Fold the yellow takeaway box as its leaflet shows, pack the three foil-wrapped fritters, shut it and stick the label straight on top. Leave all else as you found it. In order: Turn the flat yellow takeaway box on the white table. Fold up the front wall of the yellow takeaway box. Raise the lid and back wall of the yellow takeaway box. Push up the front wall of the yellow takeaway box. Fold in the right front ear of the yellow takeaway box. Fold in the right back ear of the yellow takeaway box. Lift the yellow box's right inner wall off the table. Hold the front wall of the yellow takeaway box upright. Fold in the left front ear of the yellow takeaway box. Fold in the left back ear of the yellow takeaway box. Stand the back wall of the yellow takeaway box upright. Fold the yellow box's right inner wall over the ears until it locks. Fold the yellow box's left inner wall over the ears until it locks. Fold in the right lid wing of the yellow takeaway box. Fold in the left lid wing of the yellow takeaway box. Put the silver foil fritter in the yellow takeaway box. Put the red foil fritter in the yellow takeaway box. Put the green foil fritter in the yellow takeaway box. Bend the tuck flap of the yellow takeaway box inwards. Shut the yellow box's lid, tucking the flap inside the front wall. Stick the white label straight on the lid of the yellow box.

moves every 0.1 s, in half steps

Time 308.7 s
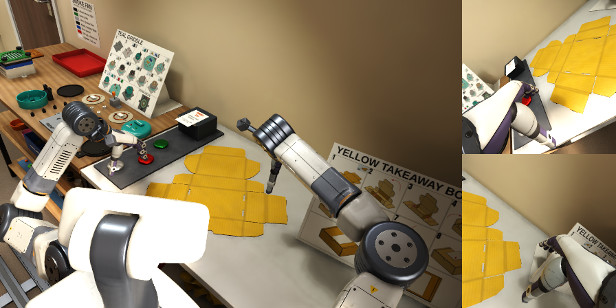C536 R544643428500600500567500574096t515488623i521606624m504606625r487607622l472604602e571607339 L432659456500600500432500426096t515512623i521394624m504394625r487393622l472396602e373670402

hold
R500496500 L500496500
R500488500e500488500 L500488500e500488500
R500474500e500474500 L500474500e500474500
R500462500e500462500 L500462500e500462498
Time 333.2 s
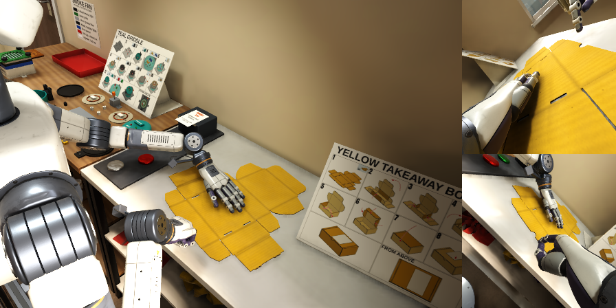C536 R474683400501600501550498587000t533578595i529609622m505540564r490538559l478538554e467671303 L501700459519596480437528573031t556396574i527356595m504345600r482354596l460377585e400651482

R506506501498498502500 Li500503503r500502503
R509516506491498506500 Li500503504m503510510r500502503
R511520506486498507500 Lm503510510r500501502
R507516506491500506500 Li499503504m503510511
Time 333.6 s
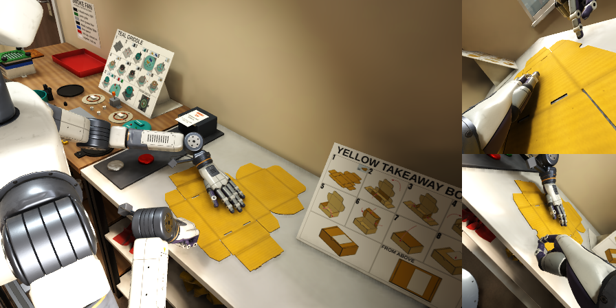C536 R476686400497600495549506587000t533578595i529609622m505540564r490538559l478538554e469672306 L502700459519596479438528573030t556396574i527356597m504346600r483355597l460377585e400651482

R505512503495500503500 Lm503509510r499502502
R507508506496500501500 Lm503510510r499501501
R511504508 L496516497m503510511r500502501
R512506509500500500500 Lm503510510r500500499
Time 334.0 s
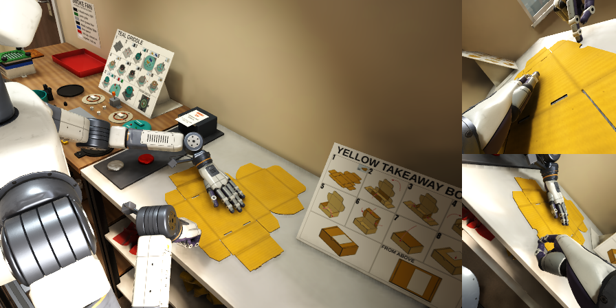C536 R477687401497600494549507587000t533578595i529609622m505540564r490538559l478538554e470672308 L501700459519596480438528573029t556396574i526357597m504346602r482356599l460377585e400651482

Li500502502r500500499
R506508501i499503499 Lm504510510
R506512499505502497500i499504498 Lr500500498
R504520499517502489500 Lr500500498
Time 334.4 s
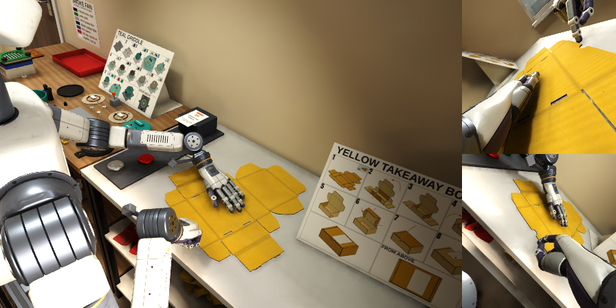C536 R477687402498600499549502587000t533578595i530606622m505540564r490538559l478538554e470671306 L501700459519596479438528573029t556396574i527357597m504347602r482356599l460377585e400651482

R505526497528502483500i499506498 Li500501501r500499497
R505530497532502482500i498506498 Lr500498496
R506528499530502482500 Lr500497494
R507524504528502481500i497508497 Lr500497493
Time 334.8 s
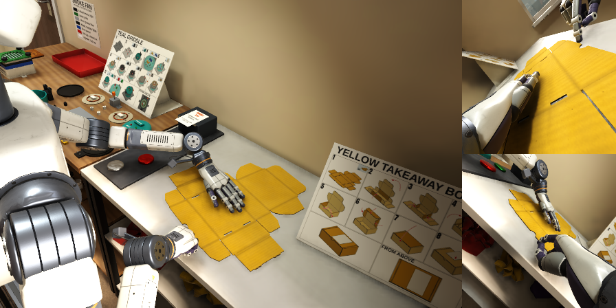C536 R477691402511597521547476585000t533578595i530605622m505540564r490538559l478538554e462667291 L501700459519596480437528573030t556396574i527357597m504346601r482355597l460377585e400651482

R509518504528502483500i497508497 Lr500496493
R511516504526502485500 Lm504511511r500498496
R511510506524502485500i497509497 Lr500501503
R511506506521502488500i496510497 Lm505511511r500502504
